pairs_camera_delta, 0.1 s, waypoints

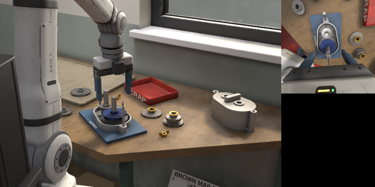R -83 -1 1132, 0 91 41, 87 -20 46, 89. Camera 573, 0 -92 -40

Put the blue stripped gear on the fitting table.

position x=+0 y=+27 z=+12 rotation rx=+0.0 ry=+0.2 rz=+0.2 grip=-3
